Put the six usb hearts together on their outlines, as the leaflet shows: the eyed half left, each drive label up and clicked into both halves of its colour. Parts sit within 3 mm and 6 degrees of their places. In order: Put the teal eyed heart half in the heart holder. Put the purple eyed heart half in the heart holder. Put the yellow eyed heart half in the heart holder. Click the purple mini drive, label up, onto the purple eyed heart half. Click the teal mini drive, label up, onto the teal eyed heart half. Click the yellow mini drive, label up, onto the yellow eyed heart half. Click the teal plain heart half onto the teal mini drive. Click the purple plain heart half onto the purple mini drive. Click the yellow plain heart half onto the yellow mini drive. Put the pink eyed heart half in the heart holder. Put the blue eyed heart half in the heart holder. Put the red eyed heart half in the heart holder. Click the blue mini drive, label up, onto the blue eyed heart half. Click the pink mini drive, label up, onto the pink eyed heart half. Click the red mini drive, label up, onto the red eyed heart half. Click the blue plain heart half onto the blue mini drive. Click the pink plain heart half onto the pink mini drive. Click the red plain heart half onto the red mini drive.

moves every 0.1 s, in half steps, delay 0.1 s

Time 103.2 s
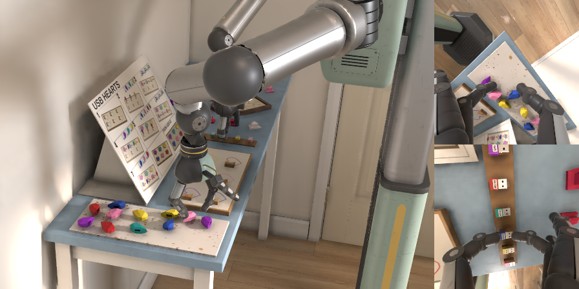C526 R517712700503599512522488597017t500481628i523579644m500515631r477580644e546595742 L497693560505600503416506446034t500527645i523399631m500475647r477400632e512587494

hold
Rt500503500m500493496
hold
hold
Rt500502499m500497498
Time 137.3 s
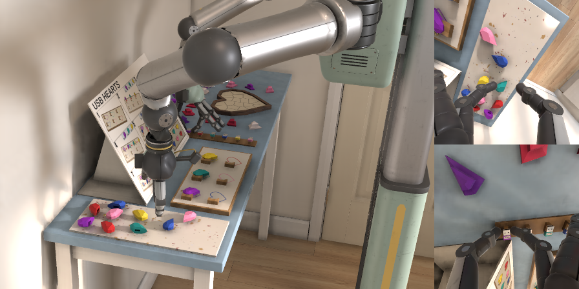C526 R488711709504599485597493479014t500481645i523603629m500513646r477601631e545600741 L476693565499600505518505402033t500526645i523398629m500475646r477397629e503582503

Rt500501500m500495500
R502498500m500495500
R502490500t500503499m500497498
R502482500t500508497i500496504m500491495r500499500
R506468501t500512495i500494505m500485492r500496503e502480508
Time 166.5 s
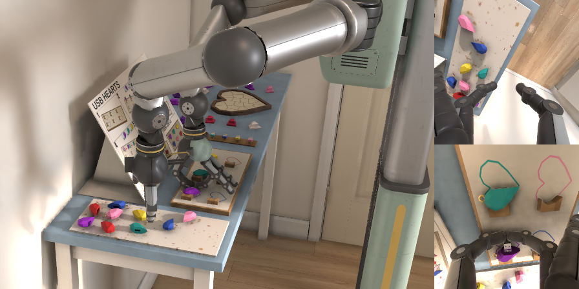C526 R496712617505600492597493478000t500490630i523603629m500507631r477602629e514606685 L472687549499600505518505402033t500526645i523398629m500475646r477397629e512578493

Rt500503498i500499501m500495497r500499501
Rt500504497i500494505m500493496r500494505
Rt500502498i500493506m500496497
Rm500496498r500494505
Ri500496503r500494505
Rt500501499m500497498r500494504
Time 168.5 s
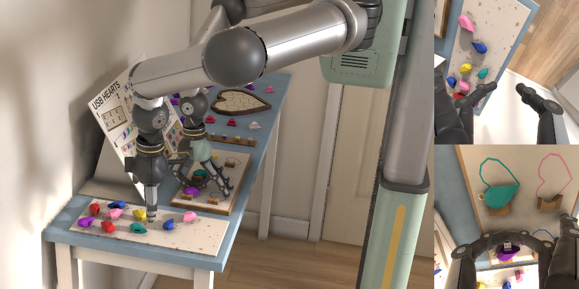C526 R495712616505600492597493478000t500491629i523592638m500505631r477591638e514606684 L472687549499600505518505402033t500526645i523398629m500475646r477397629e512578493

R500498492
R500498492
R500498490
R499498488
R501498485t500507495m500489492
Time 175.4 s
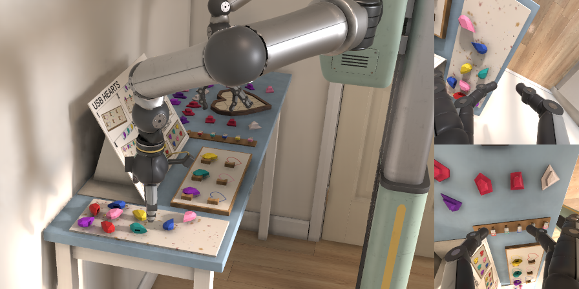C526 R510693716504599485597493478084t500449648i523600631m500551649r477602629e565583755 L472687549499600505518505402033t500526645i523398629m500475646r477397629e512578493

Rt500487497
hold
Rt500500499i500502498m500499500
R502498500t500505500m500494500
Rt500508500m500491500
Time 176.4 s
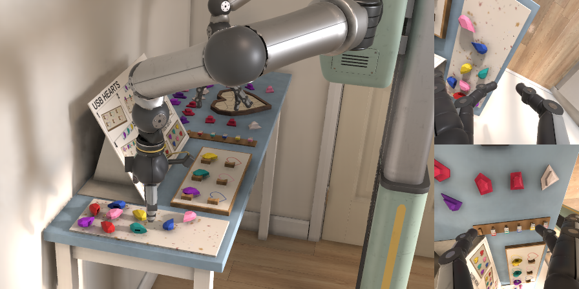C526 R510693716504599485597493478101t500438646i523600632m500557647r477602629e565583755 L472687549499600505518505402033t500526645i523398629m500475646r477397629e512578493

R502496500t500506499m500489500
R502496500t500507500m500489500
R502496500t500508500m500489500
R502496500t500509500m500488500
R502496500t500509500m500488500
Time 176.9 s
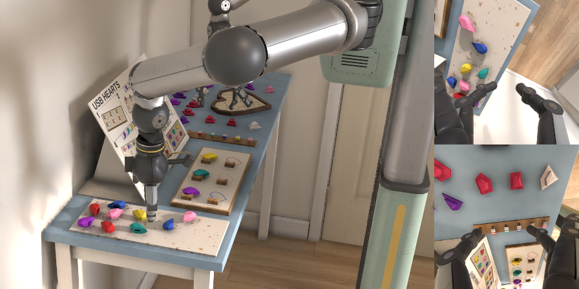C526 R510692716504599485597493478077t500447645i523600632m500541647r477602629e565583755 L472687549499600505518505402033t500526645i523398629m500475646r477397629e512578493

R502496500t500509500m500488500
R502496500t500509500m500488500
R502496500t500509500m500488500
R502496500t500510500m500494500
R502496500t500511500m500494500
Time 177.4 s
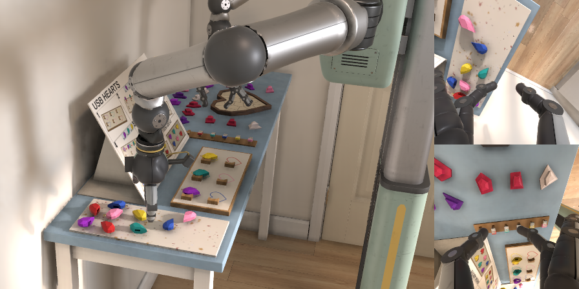C526 R510691716504599485597493478048t500459645i523600632m500524647r477602629e566583755 L472687549499600505518505402033t500526645i523398629m500475646r477397629e512578493

R502496500t500512500m500496500
R502494502t500512500
Rt500513500
R502496500t500504499m500493498
Rt500512496i500500499m500480492r500497503
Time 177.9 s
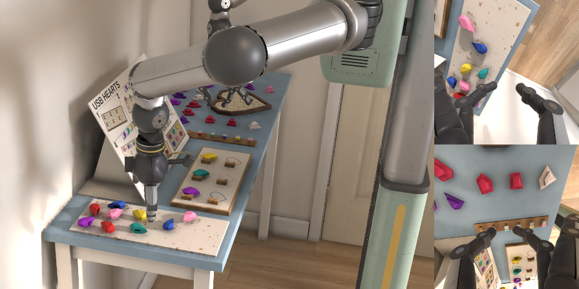C526 R510691717504599485597493478026t500474645i523600632m500518647r477602629e566582755 L472687549499600505518505402033t500526645i523398629m500475646r477397629e512578493

R502496500t500502500i500503497m500501500r500501500
Rt500503499m500501500
Rt500500502i500504496m500511504
Rt500501501
R502498500i500504496
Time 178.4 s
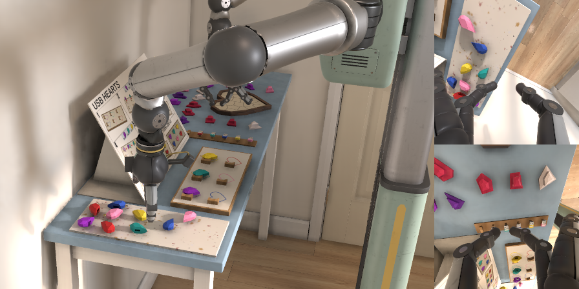C526 R510690717504599485597493478016t500480644i523598633m500513645r477602630e566582755 L472687549499600505518505402033t500526645i523398629m500475646r477397629e512578493

Ri500504496r500502498
R502500498
R500506490
R497516480i500504496
R495530468
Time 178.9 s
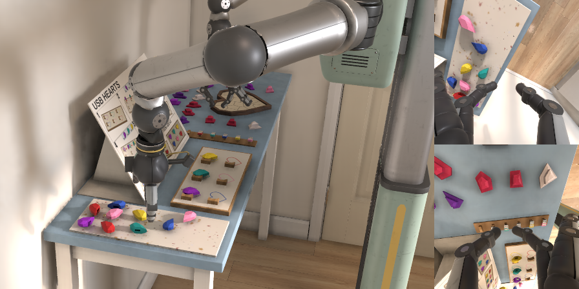C526 R510691715504599485597493478019t500481645i523598634m500517647r477601631e565583755 L472687549499600505518505402033t500526645i523398629m500475646r477397629e512578493

R493540461
R493544461
R494542464i500504496
R499532476
R501518487
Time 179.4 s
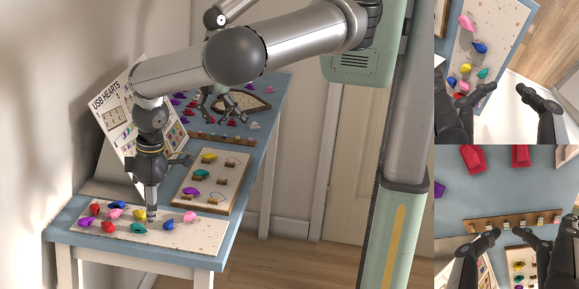C526 R508702705504599485597493478019t500481645i523597634m500517647r477601631e557589751 L472687549499600505518505402033t500526645i523398629m500475646r477397629e512578493

R502508498
Ri500504497
R502498500
hold
Ri500504496
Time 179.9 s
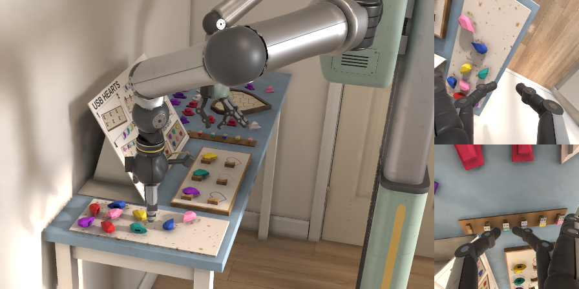C526 R508704705504599485597493478019t500481645i523599633m500517647r477601631e556590750 L472687549499600505518505402033t500526645i523398629m500475646r477397629e512578493

hold
Ri500504497
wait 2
R502508500
R502516500
R503524497
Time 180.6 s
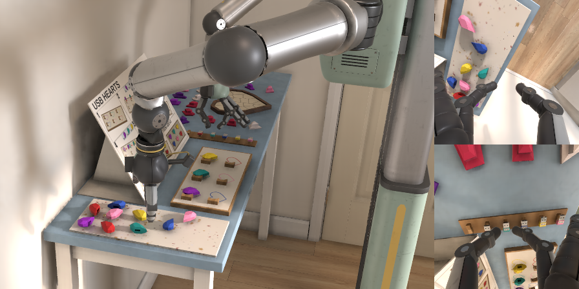C526 R508705705504599485597493478019t500481645i523603629m500517647r477601631e556591749 L472687549499600505518505402033t500526645i523398629m500475646r477397629e512578493

R503526497
R502520500500498502500
R502510500
R502502500500500500500
hold
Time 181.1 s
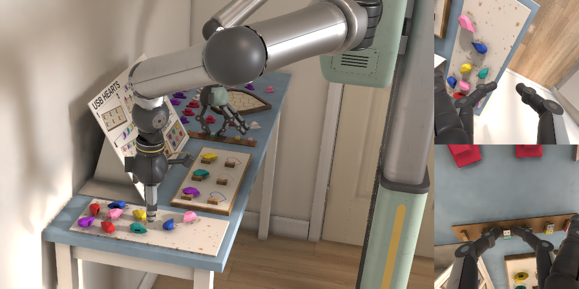C526 R508710704503599485597494479018t500481645i523603629m500517647r477601631e555594748 L472687549499600505518505402033t500526645i523398629m500475646r477397629e512578493

Rt500499500
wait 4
R504500501t500503500m500496500r500502498
R504498501t500504500m500495500
R504498501500502500500m500495500
Rt500504500m500494500r500502498
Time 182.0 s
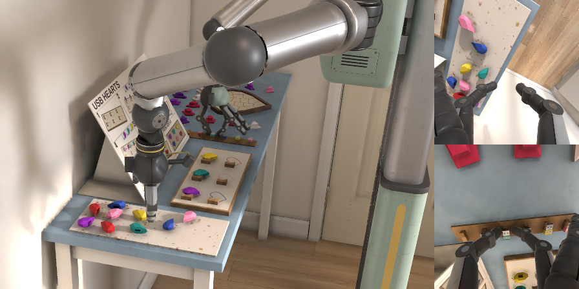C526 R508710704504599485597493478013t500483645i523603629m500514647r477601631e555594748 L472687549499600505518505402033t500526645i523398629m500475646r477397629e512578493

Rt500504500m500494500
R500498500t500502500m500497499
Rt500504499i500498502m500493497r500502498
Rt500508496i500494505m500487493r500499501
R502490500t500511495m500482491r500495504
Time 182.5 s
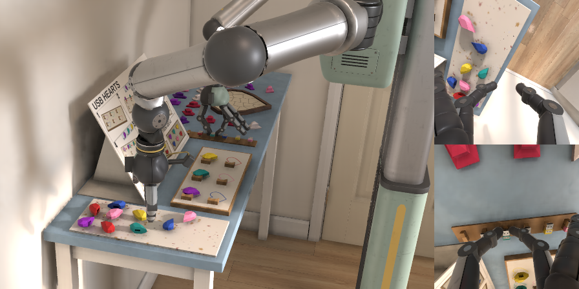C526 R508710704503599485597493477008t500485645i523602629m500511647r477600632e555594748 L472687549499600505518505402033t500526645i523398629m500475646r477397629e512578493

R502482500i500494505m500483492r500493505
R501470496t500511495i500494505m500483492r500493506e498484502
R502462489i500494505r500493505e494478501
R499460469i500493505r500493504
R498462445502500500500t500511496i500493505r500494504
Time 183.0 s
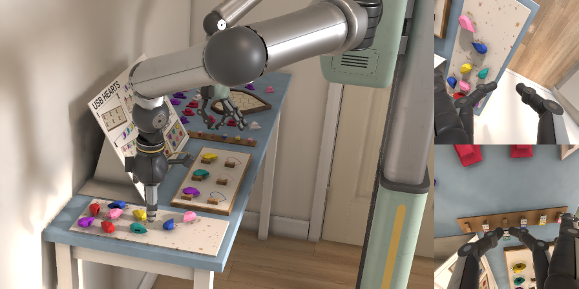C526 R508703703503599485597493477006t500486644i523594637m500510646r477591639e555590749 L472687549499600505518505402033t500526645i523398629m500475646r477397629e512578493

R494470419504498499500i500496503r500495503
R489480400504500499500i500496502r500494503
R491490389503500497500i500499501r500496502
R490496385503500497500e416514429
R490502383504500499500i500498501r500497501e418516420
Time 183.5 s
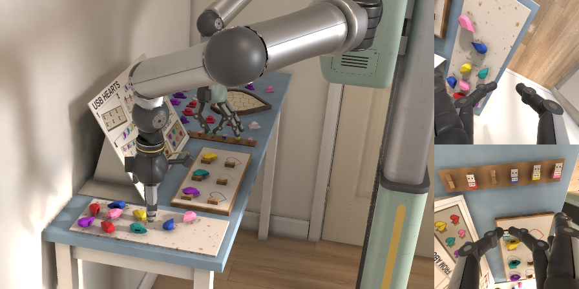C526 R505698677505599488597493478006t500486644i523587641m500510646r477582643e542591741 L472687549499600505518505402033t500526645i523398629m500475646r477397629e512578493

R490508387504500499500i500499500e425522415
R493516397502500500500e438526416
R492520413502500502500i500498501r500497501
R493526432i500496502
R495530450500500500500
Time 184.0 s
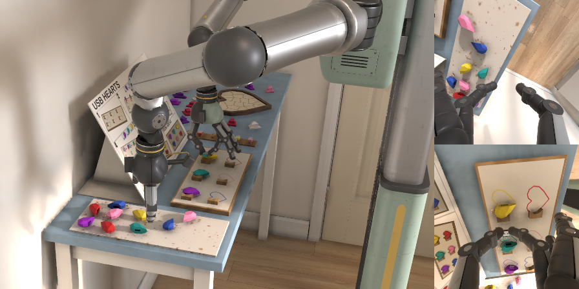C526 R502702649505600492597493477006t500486644i523586642m500510646r477579645e524596719 L472687549499600505518505402033t500526645i523398629m500475646r477397629e512578493

R495526468
R498518482i500497502
R500512490
R501506496
Ri500499500
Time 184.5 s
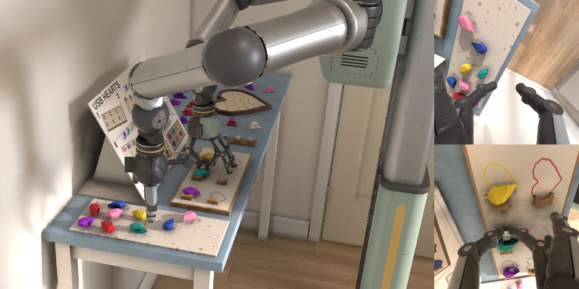C526 R501708642505600492597493477006t500486644i523581644m500510646r477578645e520601710 L472687549499600505518505402033t500526645i523398629m500475646r477397629e512578493

Ri500501499
hold
Ri500499500
hold
hold
Ri500498501
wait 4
R503500503
hold
hold
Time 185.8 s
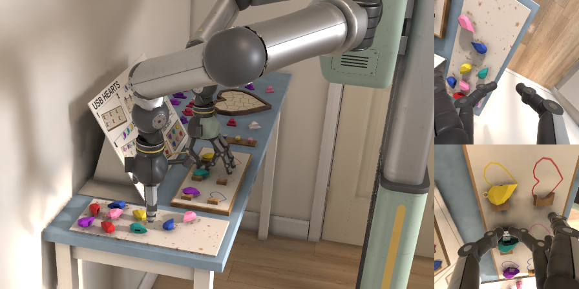C526 R501708642505600492597493477006t500486644i523578645m500510646r477578645e520602710 L472687549499600505518505402033t500526645i523398629m500475646r477397629e512578493

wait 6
R502496498504500499500
R503494495506500499500
R503496495
R501498496502500500500
R501500496
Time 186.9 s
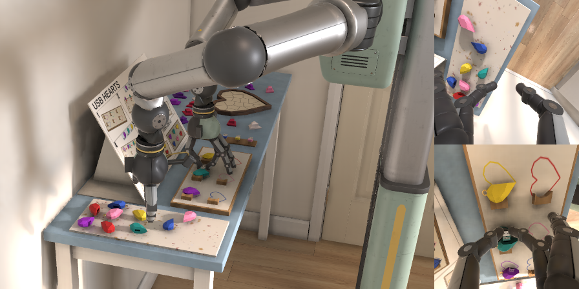C526 R501707641506600494597493477006t500486644i523578645m500510646r477578645e519601707 L472687549499600505518505402033t500526645i523398629m500475646r477397629e512578493

R502502498
R503502497
R501500496
R501500496497500503500t500511495m500484493
R501498496
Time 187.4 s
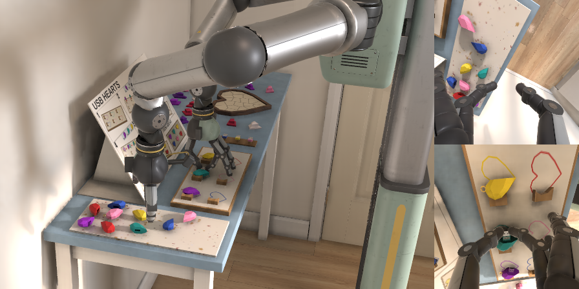C526 R501708640506600495597493477006t500486644i523578645m500510646r477578645e518602705 L472687549499600505518505402033t500526645i523398629m500475646r477397629e512578493

R502498500496500501500
hold
hold
hold
hold
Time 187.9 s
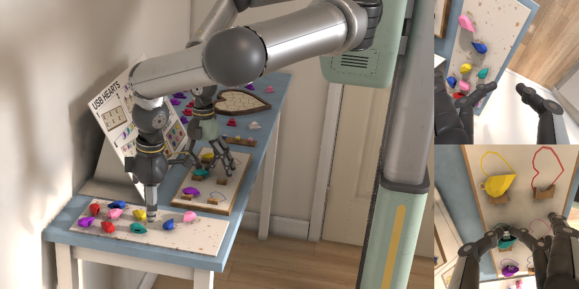C526 R501708639505600492597493477006t500486644i523578645m500510646r477578645e519602707 L472687549499600505518505402033t500526645i523398629m500475646r477397629e512578493

R502500498494498501500t500518491i500503498m500472485r500503499
R501500494488496503500t500528484m500459472
R500500490490498502500t500530482i500502499m500457468r500501500
R497498488494500501500i500499500
R496498484i500498501r500498501
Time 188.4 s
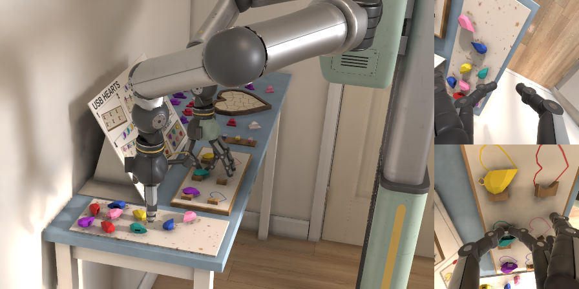C526 R500708638504599487598493479005t500487644i523580644m500510646r477580644e520603709 L472687549499600505518505402033t500526645i523398629m500475646r477397629e512578493

R497498480
R497496476
R496496472
hold
R498496476t500522488m500465477
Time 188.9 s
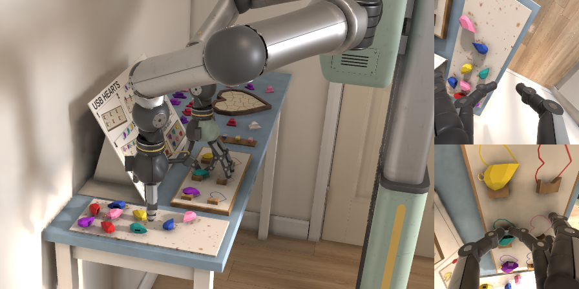C526 R500709637504599487597493479004t500488643i523578645m500510646r477579645e520603707 L472687549499600505518505402033t500526645i523398629m500475646r477397629e512578493

R500496484t500508497m500486494
R502496491t500499500m500500501
R503496497m500501500
R504496499t500499500
R502498502m500500499
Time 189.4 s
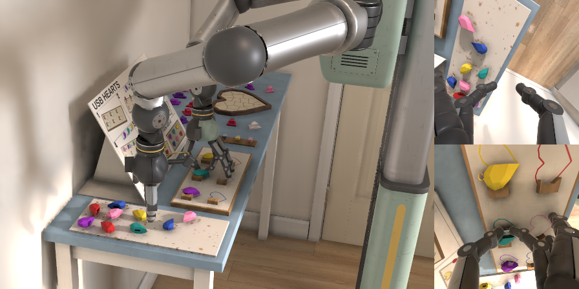C526 R500708637504599486598493479008t500486644i523578645m500512647r477579645e520603709 L472687549499600505518505402033t500526645i523398629m500475646r477397629e512578493

R502498502t500498499m500502499
R504498501t500496499m500503499
R505498503
R503498503t500497500m500502500
R501498504i500506497m500502501r500506497
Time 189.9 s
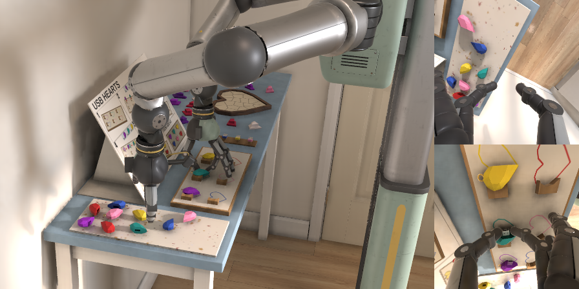C526 R500708637504599486598493479014t500483643i523578645m500515646r477579645e521603710 L472687548499600505518505402033t500526645i523398629m500475646r477397629e512578493

Rt500499501i500513493m500502500r500514492
R503498503i500514492m500502500r500516490
Rt500500501i500513492r500513491
Rt500500501i500511492r500511492
Ri500509493
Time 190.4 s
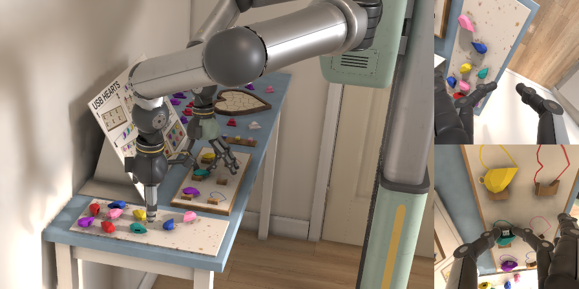C526 R500708638504599486598493479018t500481644i523591637m500517646r477593636e521603710 L472687549499600505518505402033t500526645i523398629m500475646r477397629e512578493

Ri500507494r500505496
Rr500504497
Ri500503498
hold
R502490502
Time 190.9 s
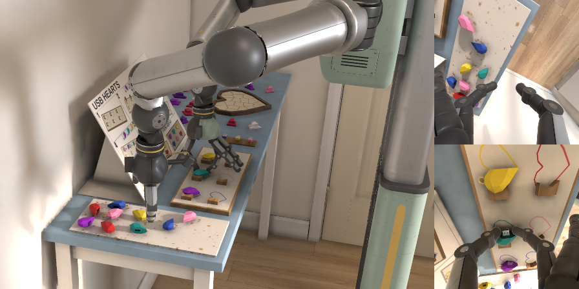C526 R500708638504599486598493479019t500481645i523602629m500517646r477603629e521603710 L472687549499600505518505402033t500526645i523398629m500475646r477397629e512578493

R503482503
R507472511
R514466524
R523466546e516470543
R532470569
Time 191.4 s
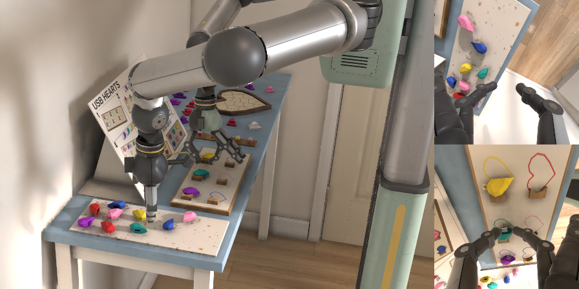C526 R502702642504599486598493479019t500481645i523602629m500517646r477603629e522600714 L472687549499600505518505402033t500526645i523398629m500475646r477397629e512578493

R541478591
R549488606500500500500
R550492610
R552496611
R552502611500502500500e591478575
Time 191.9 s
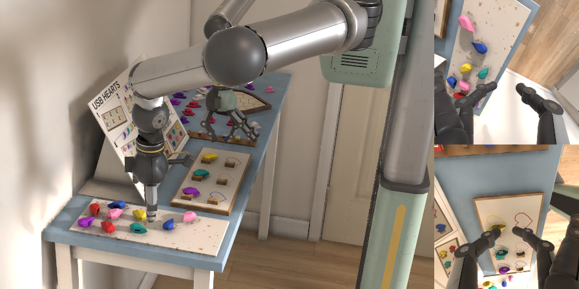C526 R513697668503599486598494479019t500481645i523602629m500517646r477603629e537594736 L472687549499600505518505402033t500526645i523398629m500475646r477397629e512578493

R550506612
R546510602
R544516593
R534520568
R521520546
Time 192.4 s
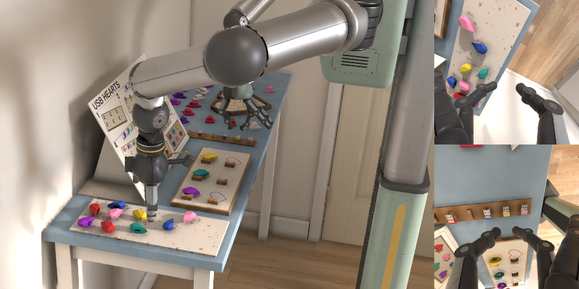C526 R526700696503599485597493478019t500481645i523602629m500517646r477603629e563590753 L472687549499600505518505402033t500526645i523398629m500475646r477397629e512578493

R512518526500500500500
R506514509
hold
hold
hold
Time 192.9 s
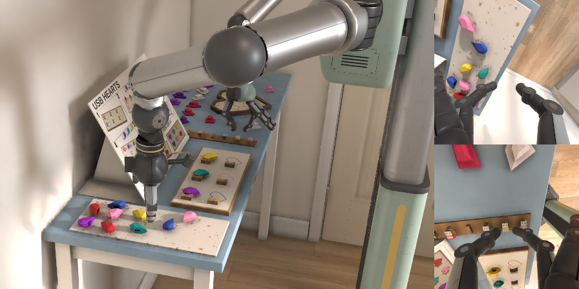C526 R528704701503599485597493478019t500481645i523602629m500517646r477603629e569590755 L472687549499600505518505402033t500526645i523398629m500475646r477397629e512578493

hold
hold
R500500500
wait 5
R502498498
hold
hold
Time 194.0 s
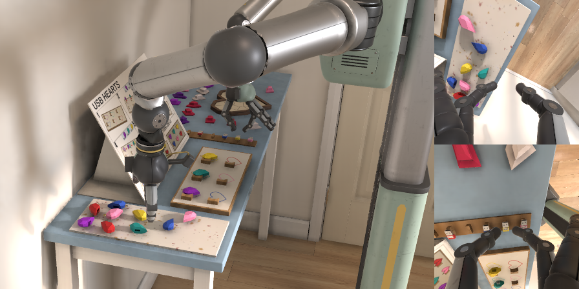C526 R528704700503599485597493478019t500481645i523602629m500517646r477603629e568590755 L472687549499600505518505402033t500526645i523398629m500475646r477397629e512578493

hold
R502508500
R502518500
R502524498500498500500
R502526498
R502520500
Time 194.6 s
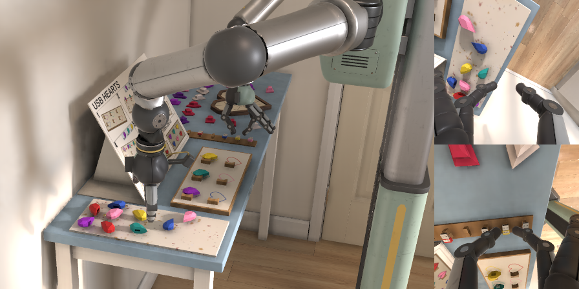C526 R528708700504599485597493479019t500481645i523602629m500517646r477603629e567592754 L472687549499600505518505402033t500526645i523398629m500475646r477397629e512578493

R502510500
hold
Rt500499501
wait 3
Rt500498501
hold
hold
R502500502t500503500m500497500
R503498503t500505500m500496500
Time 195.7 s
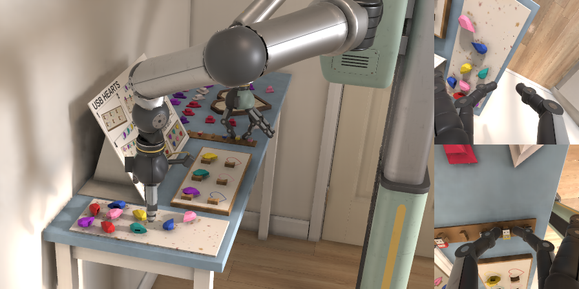C526 R528710700503599485598494479018t500481645i523602629m500517646r477603629e566594754 L472687549499600505518505402033t500526645i523398629m500475646r477397629e512578493

hold
R502498502t500505500m500496500
Rt500505500m500496500
Rt500500501m500499500
Rt500503498i500499501m500494497r500499501
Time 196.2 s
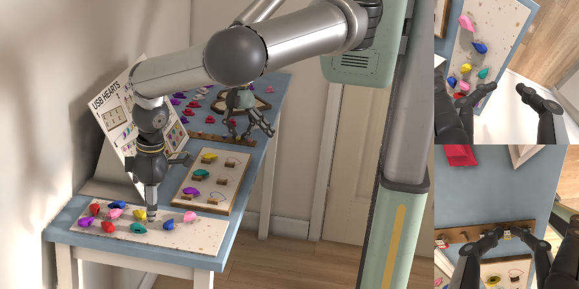C526 R528710701504599485598493479009t500487645i523602629m500514647r477603629e567593754 L472687549499600505518505402033t500526645i523398629m500475646r477397629e512578493

R502498500t500508496i500495504m500487494r500496503
R502490500t500512494i500494505m500483492r500493506
R500482500t500511495i500494505r500493505
R499470496i500494505r500494505e496484501
R495460489i500494505r500494505e492482500
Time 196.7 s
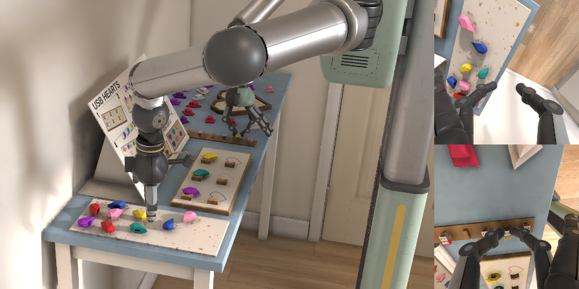C526 R528708700503599485597493479007t500488644i523597634m500512646r477596635e567593754 L472687549499600505518505402033t500526645i523398629m500475646r477397629e512578493

R481460472502502500500i500493505r500493504e469486491
R466464452504502499500r500494504
R449476432506500499500r500495503
R440490415506500499500i500496502r500493504
R441506415505502497500
